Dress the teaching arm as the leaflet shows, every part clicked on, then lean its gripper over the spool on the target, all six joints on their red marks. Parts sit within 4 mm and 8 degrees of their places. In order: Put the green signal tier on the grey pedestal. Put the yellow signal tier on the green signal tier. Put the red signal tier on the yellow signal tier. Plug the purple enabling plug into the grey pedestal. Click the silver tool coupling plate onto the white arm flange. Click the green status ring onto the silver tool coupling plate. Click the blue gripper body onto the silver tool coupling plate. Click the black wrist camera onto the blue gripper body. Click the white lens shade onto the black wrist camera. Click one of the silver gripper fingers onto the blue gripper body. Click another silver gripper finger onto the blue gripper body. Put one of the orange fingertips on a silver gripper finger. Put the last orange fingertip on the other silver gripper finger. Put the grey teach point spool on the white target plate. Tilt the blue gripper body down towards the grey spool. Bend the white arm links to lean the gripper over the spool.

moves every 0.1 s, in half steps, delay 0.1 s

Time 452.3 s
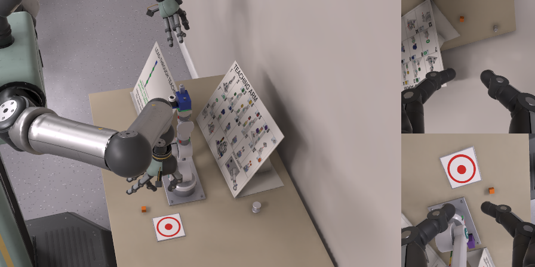C545 R479808498500600500400500497031t500475645i523598633m500524647r477601631e466702434 L491778664551585488523500597030t500525645i523399631m500477646r477398629e379705673

B511501500
B523501500
B534502500
B543502499
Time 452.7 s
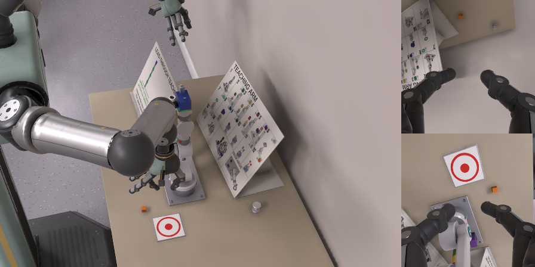C545 R483808499500600500400500497031t500475645i523598633m500524647r477601631e471702436 L494777666552585488523500597030t500525645i523399631m500477646r477398629e384705675

B547502499
B549502500
B546502500
B541502499
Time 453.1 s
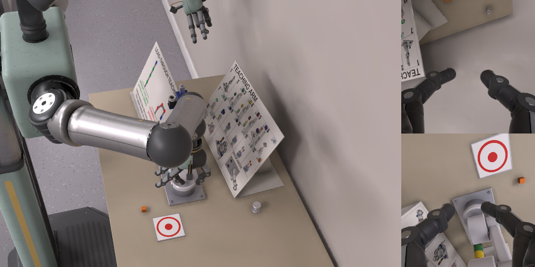C545 R503809506500600500400499497031t500475645i523598633m500524647r477601631e489702442 L515779673551585488524500597030t500525645i523399631m500477646r477398629e403705681

B532502499
B521501500
hold
hold
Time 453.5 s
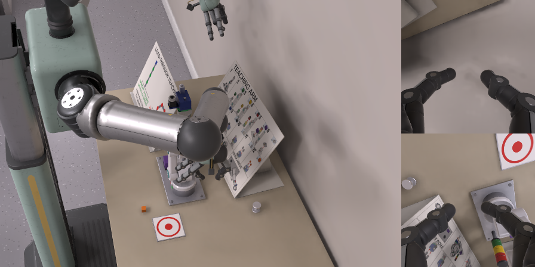C545 R517809511499600500400499497031t500475645i523598633m500524647r477601631e503702446 L529779677551585487524500597030t500525645i523399631m500477646r477398629e416705686

hold
hold
hold
hold
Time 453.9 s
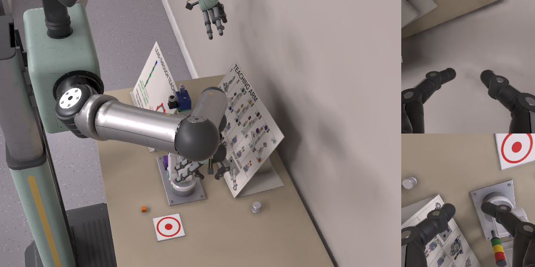C545 R516808510500600500400500497031t500475645i523598633m500524647r477601631e503702446 L527777677552585488524500597030t500525645i523399631m500477646r477398629e416705686

hold
hold
hold
hold
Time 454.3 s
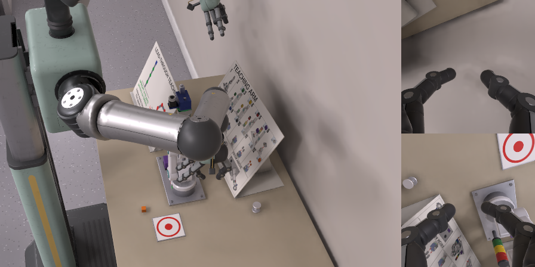C545 R517808511500600500400500497031t500475645i523598633m500524647r477601631e503702447 L529778677551585487524500597030t500525645i523399631m500477646r477398629e417705686

L508532500
L516568503
L524598505
L529616507
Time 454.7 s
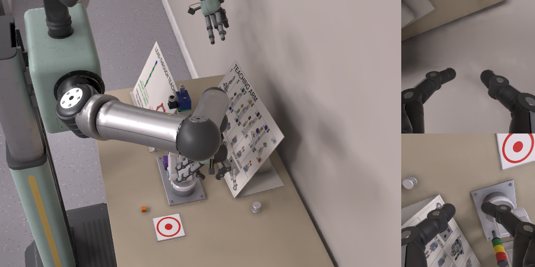C545 R516808510500600500400500497031t500475645i523598633m500524647r477601631e503702447 L530785677551585487524500597030t500525645i523399631m500477646r477398629e419708686

L529626507e558546486
L529624507e562550481
L531624507e565562480
L529622507e563570471
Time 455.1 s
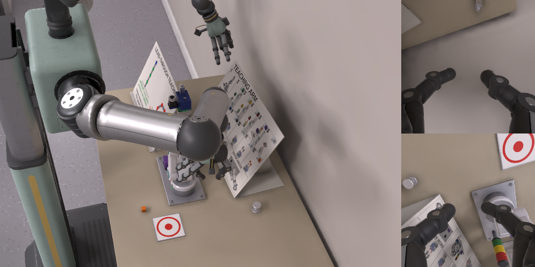C545 R517808511500600500400500497031t500475645i523598633m500524647r477601631e503702446 L537812679551585487524500597030t500525645i523399631m500477646r477398629e431718683

L522604504499498498500e554564472
L511586503e541556475
L506560502e527548481
L500536500
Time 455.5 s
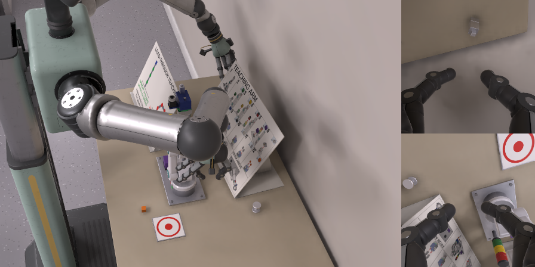C545 R517808511500600500400500497031t500475645i523598633m500524647r477601631e503702446 L542836681551585487523501597030t500525645i523399631m500477646r477398629e442731678

L498516499
hold
hold
hold
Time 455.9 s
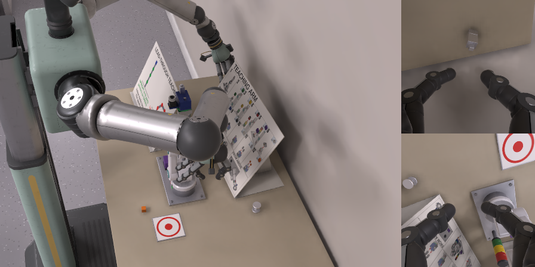C545 R517808511500600500400500497031t500475645i523598633m500524647r477601631e503702446 L542841681552585487523500597030t500525645i523399631m500477646r477398629e443735676

hold
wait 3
L493500502500512500500
L488506505500524500500
L486514506502528501500
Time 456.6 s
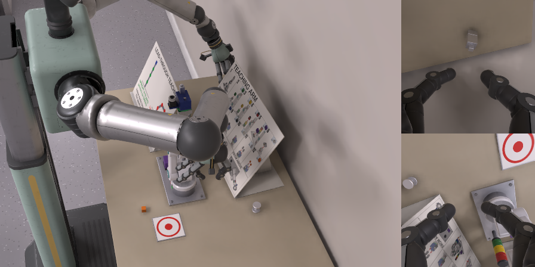C545 R517808510500600500400500497031t500475645i523598633m500524647r477601631e503702446 L542841682551585484529500596030t500525645i523399631m500477646r477398629e443735676

L488522505500526500500
L491532503500514500500
L494540500
L497534497
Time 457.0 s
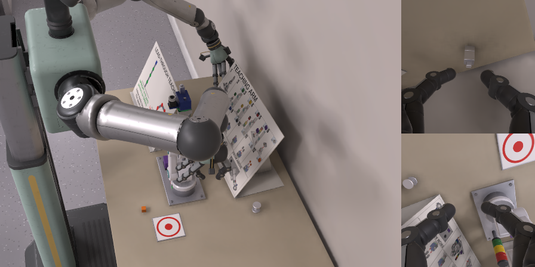C545 R517808511500600500400500497031t500475645i523598633m500524647r477601631e503702446 L540847683548585477543500590030t500525645i523399631m500477646r477398629e446739674

L498522499t500498500i500498498m500501500
L498514499t500499500
L498508499t500492498i500500499m500512497r500502502
Lt500499500i500498498m500501500r500500499
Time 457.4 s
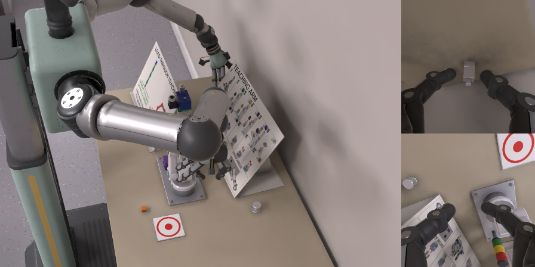C545 R517808511500600500400500497031t500475645i523598633m500524647r477601631e503702446 L539853683548585478543500590028t500524645i523400631m500478646r477398629e447744672

Lt500497499m500503499
Lt500489497i500499499m500514495r500502502
Lt500500501i500496497m500499501r500498498
Lt500499501m500500502
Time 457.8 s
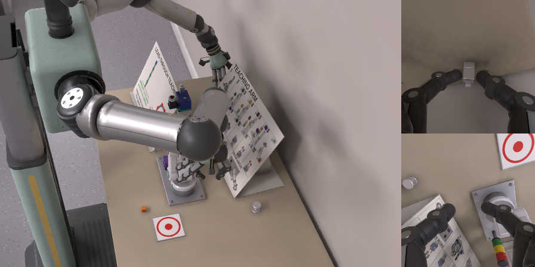C545 R517808511500600500400500497031t500475645i523598633m500524647r477601631e503702446 L540853683548585478543500590012t500517643i523401633m500488644r477401633e448744671

Lt500494498i500497497m500508497
Lt500478490i500502501m500532483r500501500
Lt500467481i500506505m500545467r500503503
Lt500468480i500506505m500543467r500505504
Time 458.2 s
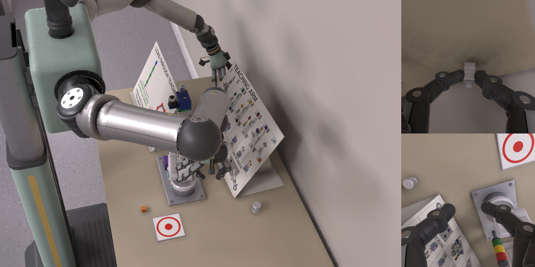C545 R517808511500600500400500497031t500475645i523598633m500524647r477601631e503702446 L540853683548585478543500590008t500515643i523400631m500490644r477403634e448744671

Li500506505r500505504
Lt500469481i500506505r500505503
Li500507505m500543467r500504503
Li500507504r500503502
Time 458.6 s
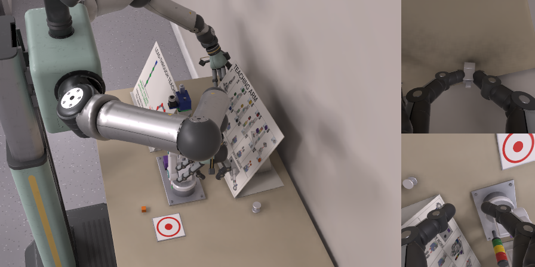C545 R517808511500600500400500497031t500475645i523598633m500524647r477601631e503702446 L540853683548585478543500590007t500514643i523407637m500490644r477409639e448744671

L499494498i500504503r500505503
L497474497500502500500i500505503r500502501
L492448493i500505503r500502501
L480416482500506500500i500502501r500503501
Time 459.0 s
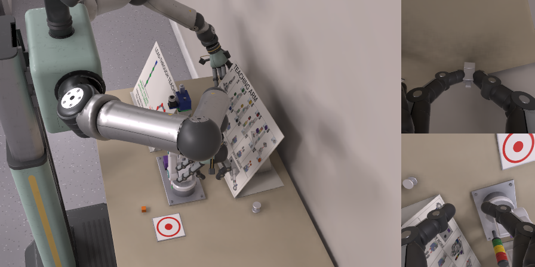C545 R517808511500600500400500497031t500475645i523598633m500524647r477601631e503702446 L540849682548585477543500590007t500514643i523413641m500490644r477413641e447743672

L468392467500510500500i500501501r500504502
L459386454500512500500i500501501r500504502
L456392445500514500500i500501500r500505502e437450535
L458396437500514500500i500497498
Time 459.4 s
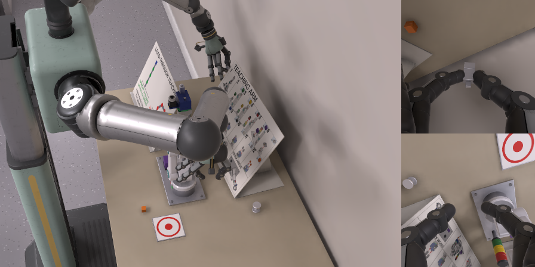C545 R516808511500600500400500497031t500475645i523598633m500524647r477601631e503702446 L533827674547585474549499587007t500514643i523415643m500490644r477417643e436727681

L459398433499514502500i500497498r500504502
L461400428499516502500i500501500
L460404423499518502500i500502501r500502501
L462406419499518502500
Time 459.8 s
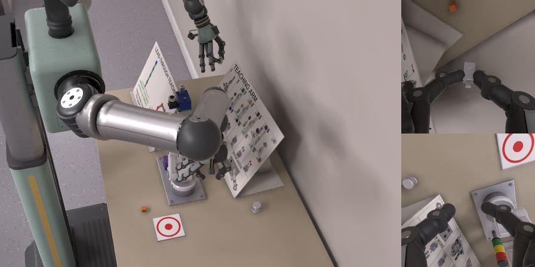C545 R517808511500600500400500497031t500475645i523598633m500524647r477601631e503702446 L524806660544585470558499581007t500514643i523415642m500490644r477421645e423718686

L465410416499518502500i500503501e483464501
L466412412500518500500e490462497
L467414409499518502500
L469418407499518502500i500504502
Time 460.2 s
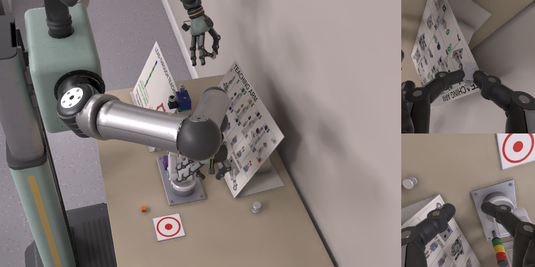C545 R517808511500600500400500497031t500475645i523598633m500524647r477601631e503702447 L517787641539585465568499573007t500514643i523419644m500490644r477423645e417710687

L469420403499520502500
L471424401500520500500
L472426400498518499500e525458480
L472428398498518501500
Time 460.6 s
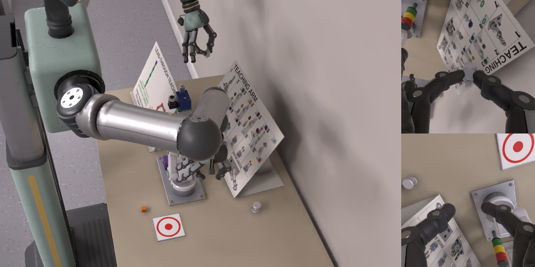C545 R517808511500600500400500497031t500475645i523598633m500524647r477601631e503702447 L511770621534585459578499563007t500514643i523422645m500490644r477423645e419703685

L473428396499520502500
L475432394500520500500
L475438394500518500500
L476440392498518499500e546454459
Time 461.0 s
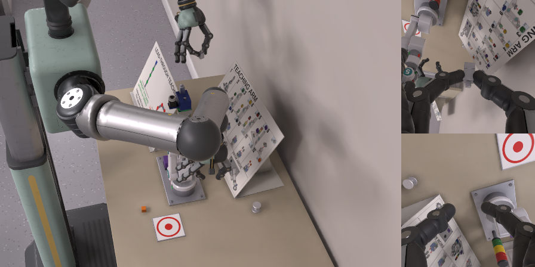C545 R517808510500600500400500497031t500475645i523598633m500524647r477601631e503702447 L505755598528585455586499552007t500514643i523422645m500490644r477423645e426693680

L477440389498518501500e547450454
L479444389498518501500
L480448385500516500500
L480452385500516500500
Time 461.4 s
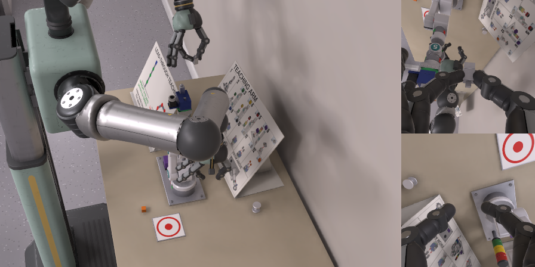C545 R517808510500600500400500497031t500475645i523598633m500524647r477601631e503702447 L501742574521585452592500540007t500514643i523422645m500490644r477423645e436683670

L479456383498516499500e550460431
L479462383498514499500e548462425
L479470383498512499500e550468419
L484486401498510499500
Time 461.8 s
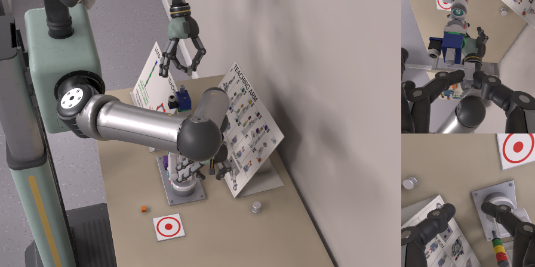C545 R517808510500600500400500497031t500475645i523598633m500524647r477601631e503702447 L497734548516585450595500530007t500514643i523422645m500490644r477423645e447673654

L487504425498508499500
L491518460
L496524486
L498516501
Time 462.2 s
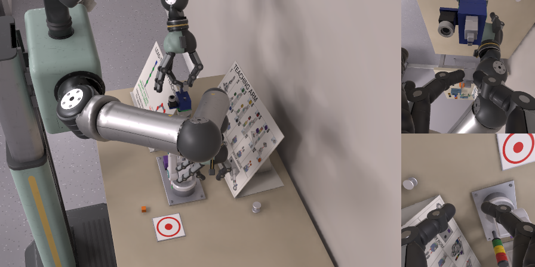C545 R517808510500600500400500497031t500475645i523598633m500524647r477601631e503702447 L495735534513585449597500525007t500514643i523422645m500490644r477423645e455671642

hold
hold
hold
hold
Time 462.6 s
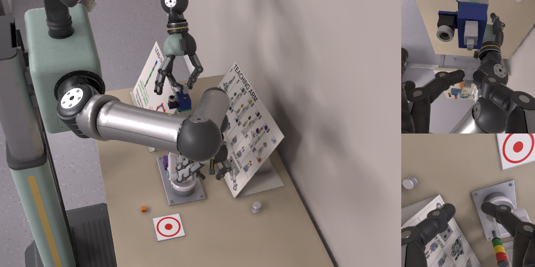C545 R517808510500600500400500497031t500475645i523598633m500524647r477601631e503702447 L495737534513585449597500525007t500514643i523422645m500490644r477423645e456672642

hold
L497500503
L496500505
hold
hold
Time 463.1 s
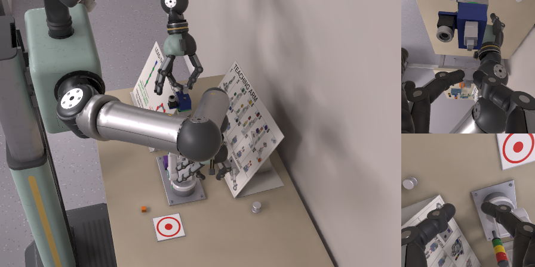C545 R517808510500600500400500497031t500475645i523598633m500524647r477601631e503702447 L495737534513585449597500525007t500514643i523422645m500490644r477423645e456672642

hold
L495514503498498499500
L494530505498494499500
L494530505498496499500
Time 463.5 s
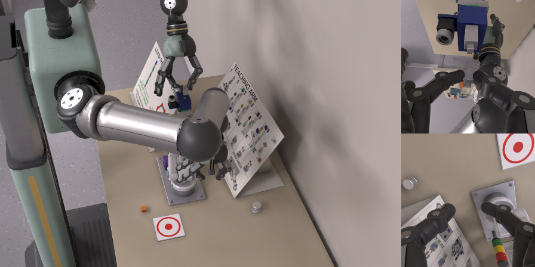C545 R517808510500600500400500497031t500475645i523598633m500524647r477601631e503702447 L494740534514584448596500527007t500514643i523422645m500490644r477423645e457673642

L497520503
L496514501
L496512501
hold
